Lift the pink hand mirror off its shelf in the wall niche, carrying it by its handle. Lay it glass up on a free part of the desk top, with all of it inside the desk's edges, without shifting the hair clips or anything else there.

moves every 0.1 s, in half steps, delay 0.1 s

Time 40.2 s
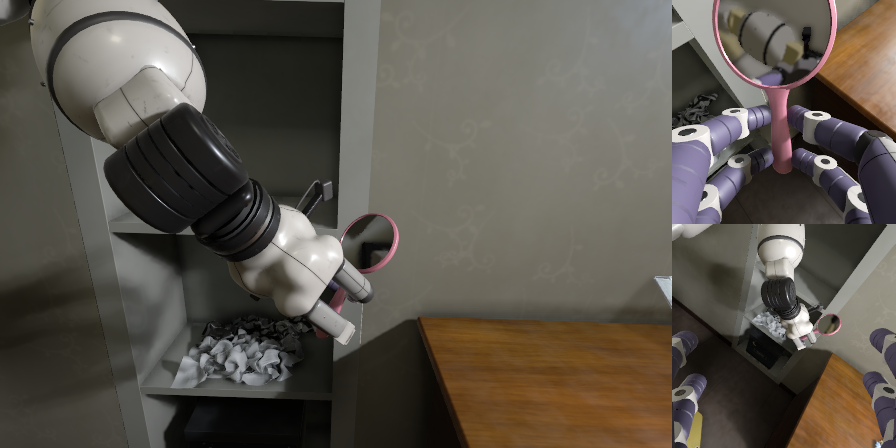C518 R498487250472549582580465549202t529383735i529616735m471616735r471384735e571537126 L500576364543573553570509430014t530514734i529474736m471474736r471521735e390453388

L540528478490538508500
L543530479490538510500
L544534480491536512500
L546538484490534515500
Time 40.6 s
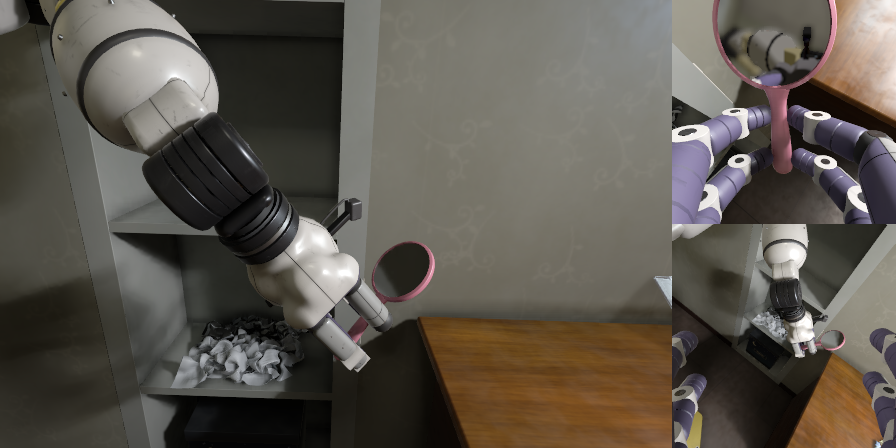C518 R498487250472549582580465549202t529383735i529616735m471616735r471384735e571537126 L509583358549579536550509414014t530514734i529474736m471474736r471521735e388455390

L548542487490532515500
L548542492491530516500
L548546496492526518500
L544546501492520518500e558508489
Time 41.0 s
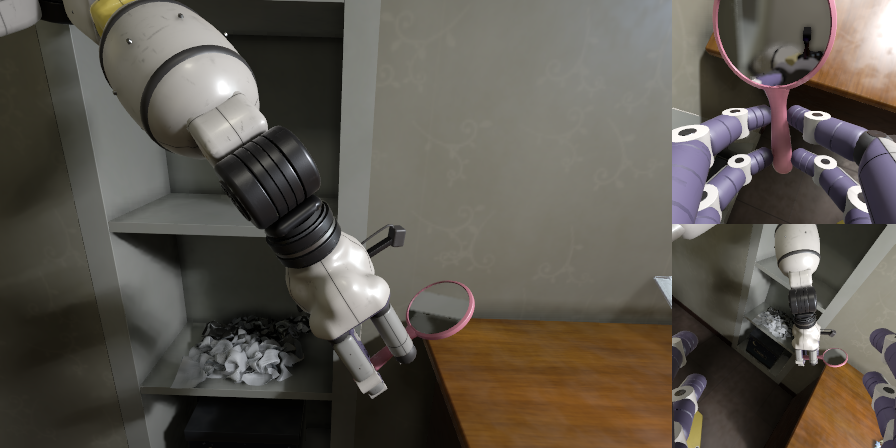C518 R498487250472549582580465549202t529383735i529616735m471616735r471384735e571537126 L518593354544587521528508404014t530514734i529474736m471474736r471521735e397454387

L536546503494514517500e549532503
L525544504496510514500e539550513
L516542505498506513500e531544510
L509530504499502507500
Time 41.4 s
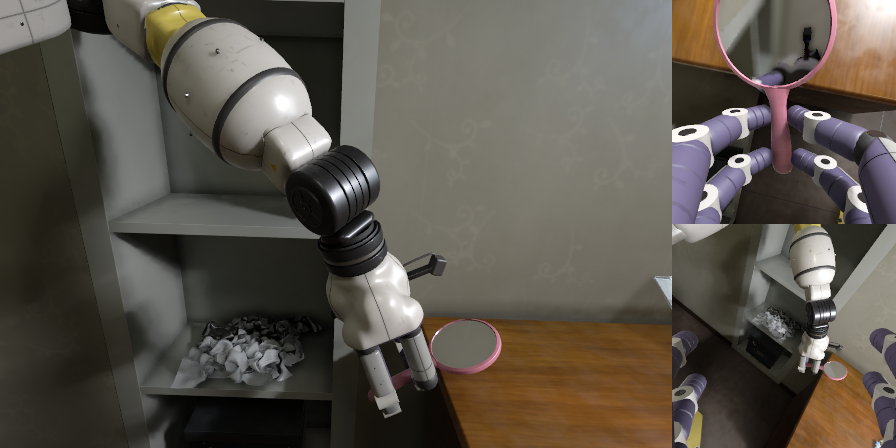C518 R498487250472549582580465549202t529383735i529616735m471616735r471384735e571537126 L526603354533594512516507402014t530514734i529474736m471474736r471521735e409459386

L505520502499500503500
L500508500500500500500
hold
hold
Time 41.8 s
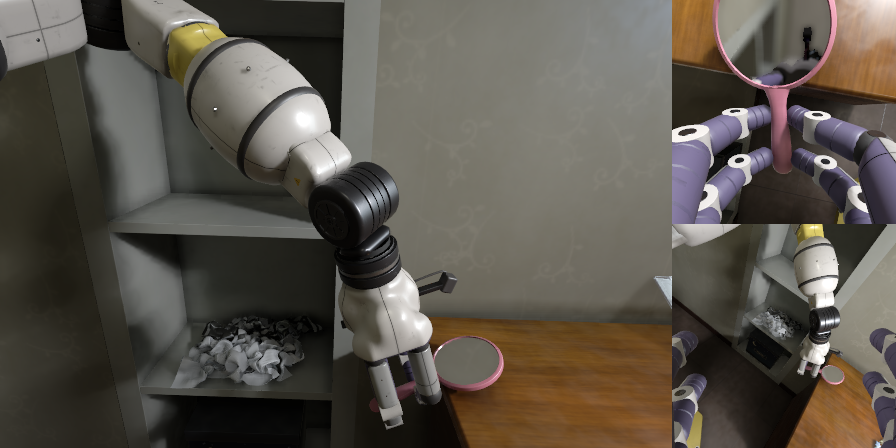C518 R498487250472549582580465549202t529383735i529616735m471616735r471384735e571537126 L527608354528595511514507401014t530514734i529474736m471474736r471521735e414463386

hold
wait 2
L501498502
hold
hold
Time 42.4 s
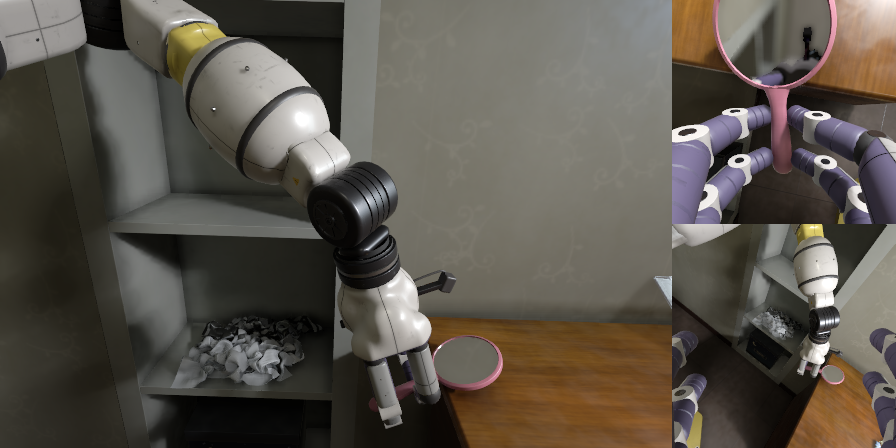C518 R498487250472549582580465549202t529383735i529616735m471616735r471384735e571537126 L527608354528595511514507401014t530514734i529474736m471474736r471521735e413463386

L500498500
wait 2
L502502499
L504504498
L504506500
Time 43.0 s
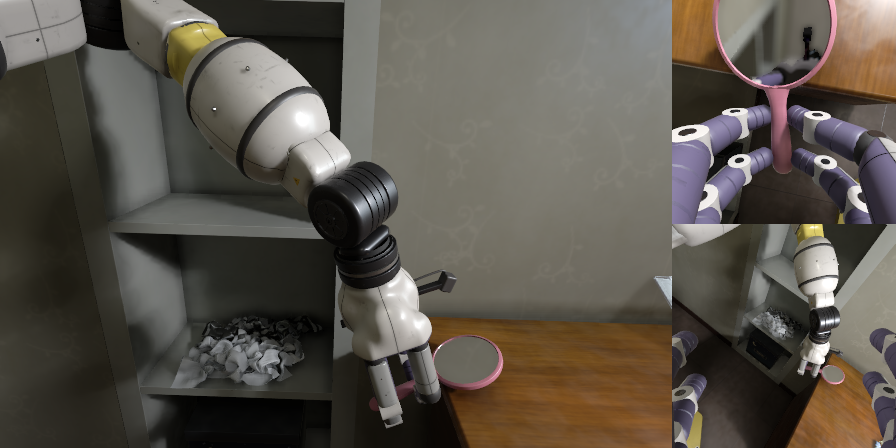C518 R498487250472549582580465549202t529383735i529616735m471616735r471384735e571537126 L527608354528595511514507401014t530514734i529474736m471474736r471521735e414463386

L503506501
hold
hold
hold
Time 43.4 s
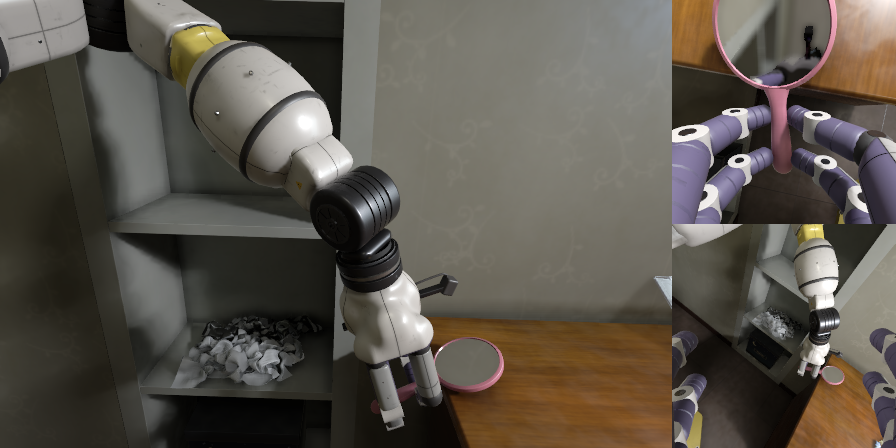C518 R498487250472549582580465549202t529383735i529616735m471616735r471384735e571537126 L527609354528595511514507401014t530514734i529474736m471474736r471521735e415463386

Lt500507498i500493500
Li500494499
Lt500507498
Lt500511500i500493500
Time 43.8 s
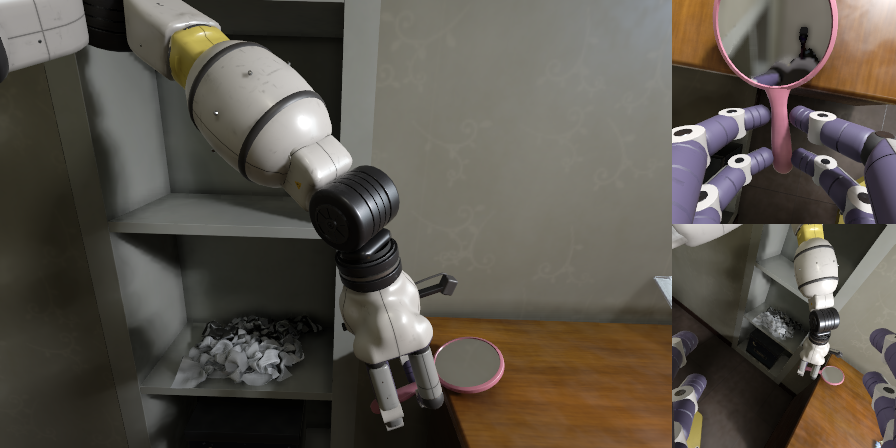C518 R498487250472549582580465549202t529383735i529616735m471616735r471384735e571537126 L527609354529595511514507401024t530520732i529470736m471474736r471522735e414463386

Lt500510501i500496501
Lt500507502i500498501
hold
hold
hold
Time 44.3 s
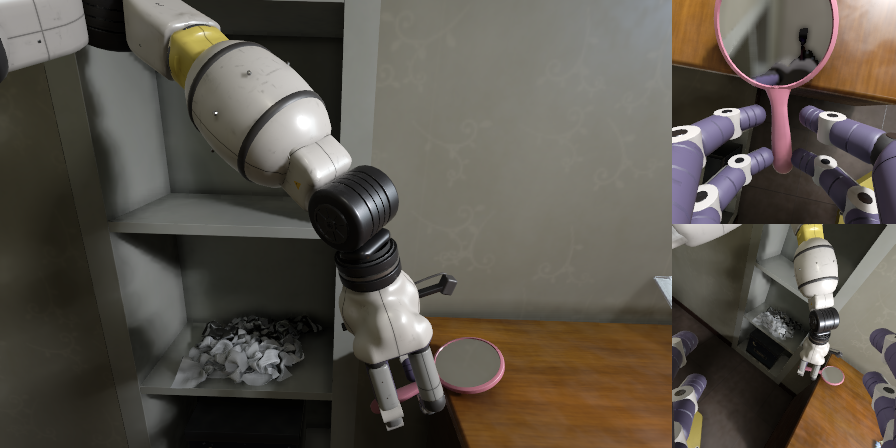C518 R498487250472549582580465549202t529383735i529616735m471616735r471384735e571537126 L527609354529595511514507401039t530530734i529466737m471474736r471522735e414463386

hold
hold
hold
L502502499
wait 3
L498492501
L496484500
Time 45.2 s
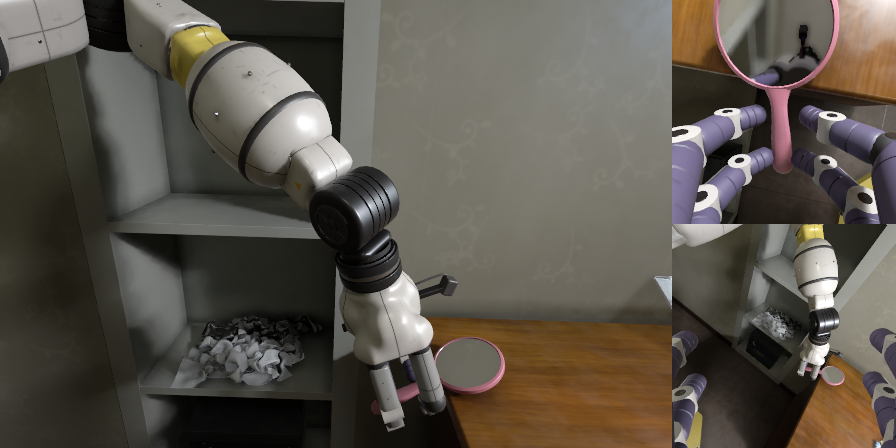C518 R498487250472549582580465549202t529383735i529616735m471616735r471384735e571537126 L527609354529595511514507401038t530530734i529466737m471474736r471522735e414463386

L496474500
L498466501502500499500
L508458502
L520454503504500498500
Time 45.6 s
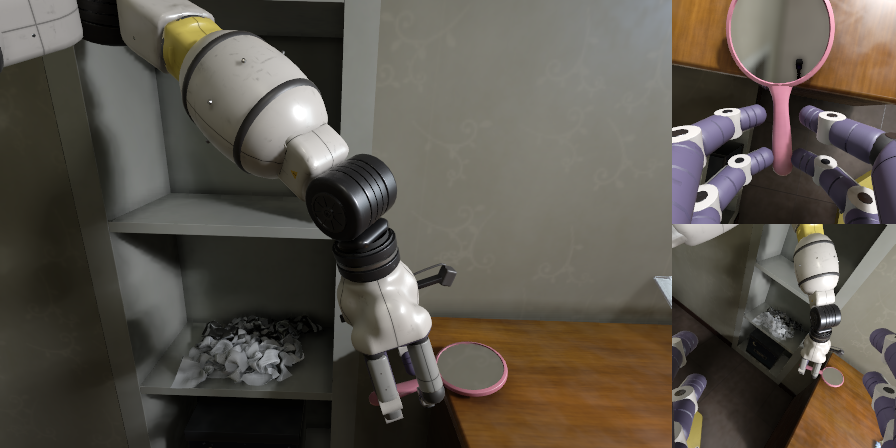C518 R498487250471549582580465549202t529383735i529616735m471616735r471384735e571537126 L527605355529595511514507401038t530530734i529466737m471475736r471522735e412461386

L538460507503500496500
L550472509502500495500
L560486513502500492500e524508494
L564494513503502489500
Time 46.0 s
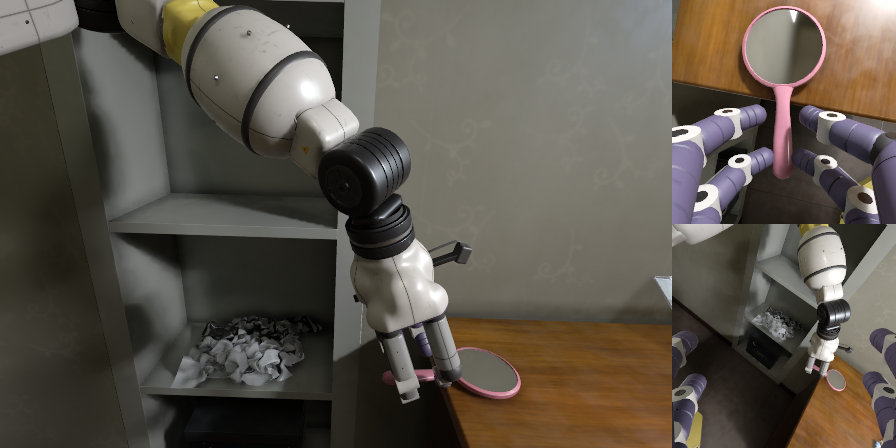C518 R498487250472549582580465549202t529383735i529616735m471616735r471384735e571537126 L533597356531594513515508401038t530530734i529466737m471475736r471522735e413458384

L564496513502502487500
L565496514503502485500
L565498514502502483500
L564498513503502480500
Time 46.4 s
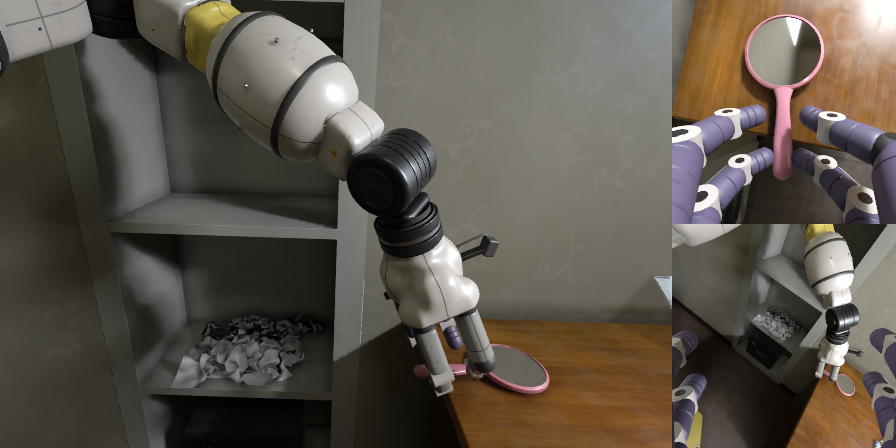C518 R498487250472549582580465549202t529383735i529616735m471616735r471384735e571537126 L547596359538592514514509401038t530530734i529466737m471475736r471522735e419460382

L560496513503502480500e512520505
L552496512503502480500
L548496512503502480500
L539498508504502482500
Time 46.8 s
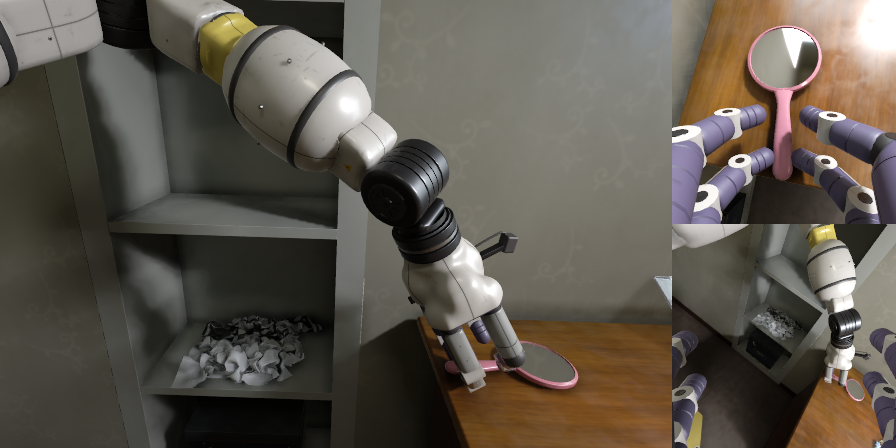C518 R498487250472549582580465549202t529383735i529616735m471616735r471384735e571537126 L560595361548586515514509401038t530530734i529466737m471475736r471522735e422463382

L528500505503502485500
L520498503500500488500
L511498503501500493500
L504498500
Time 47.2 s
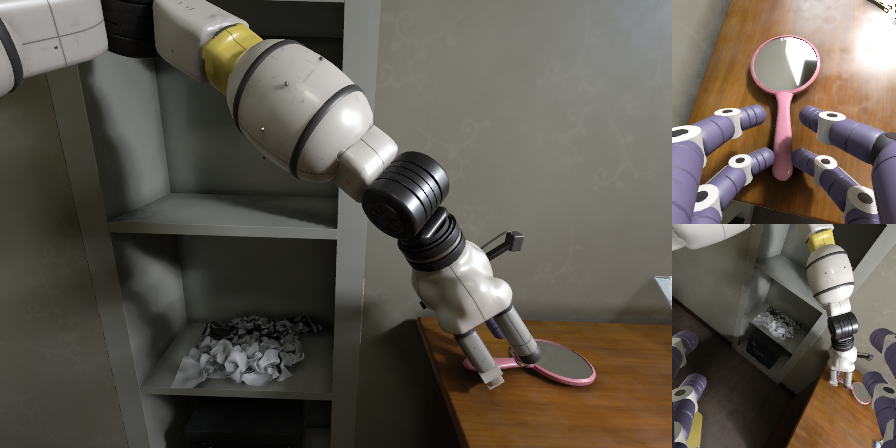C518 R498487250472549582580465549202t529383735i529616735m471616735r471384735e571537126 L567595363556581515514509401038t530530734i529466737m471476736r471522735e424466383

hold
hold
hold
L500502500
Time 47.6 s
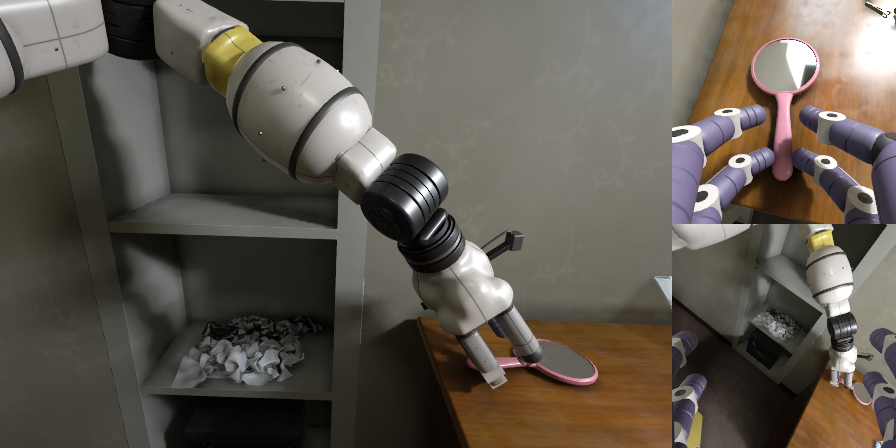C518 R498487250472549582580465549202t529383735i529616735m471616735r471384735e571537126 L567594363557580516514509401038t530530734i529466737m471476736r471522735e423466383

L500504500
L500506500
L500506500
L500506500
